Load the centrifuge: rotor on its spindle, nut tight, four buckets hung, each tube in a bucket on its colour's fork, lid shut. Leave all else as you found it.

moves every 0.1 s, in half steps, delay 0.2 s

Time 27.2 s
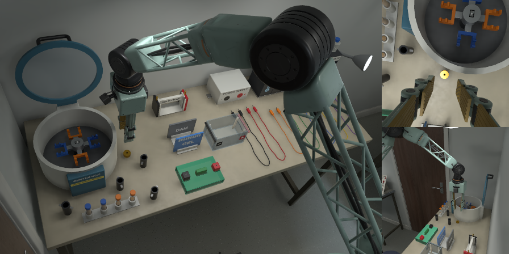C553 R483748424499600499461500592048e560591367

R500562500
R500530500
hold
hold
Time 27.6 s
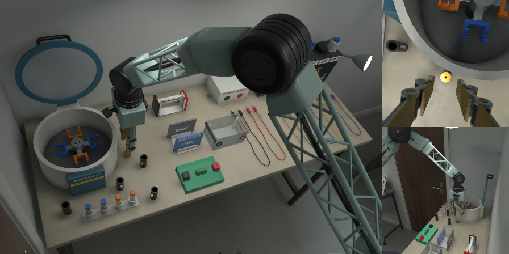C553 R483764424501600499461501592048e554600372

R500498500
R500504500
R499524498
R499544498
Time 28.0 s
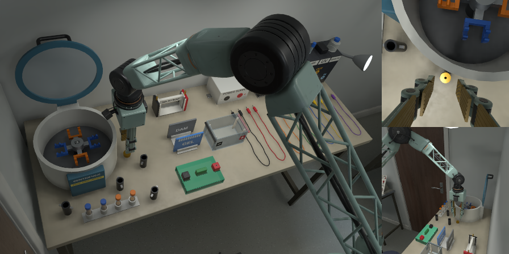C553 R483764424500600500461501592048e553600372

R497558500
R500558500
R500550500
R500538500
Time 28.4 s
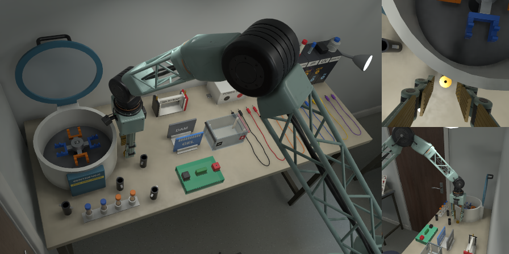C553 R483773424501600499461501592048e550605374

R502520499
hold
R500500500
R500500500500500500469
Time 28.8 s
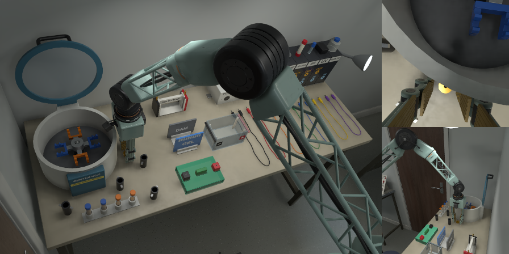C553 R483780424501600499461501592048e548610376

R500500500
hold
hold
hold
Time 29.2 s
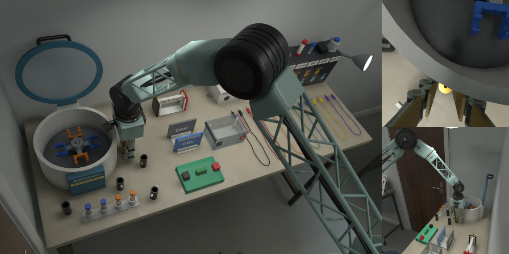C553 R483780424501600499461501592028e548610376

hold
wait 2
R500472500
R500440500
R500408500
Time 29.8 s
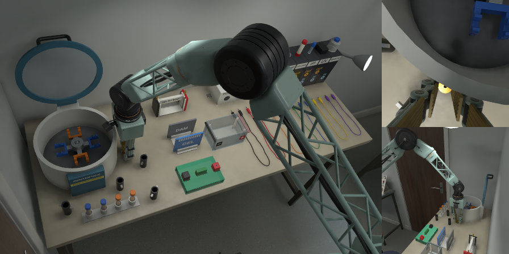C553 R483780424501600499462501592026e548610376

R500400500
R500392500
R497390500500496500500
R487396500499476498500
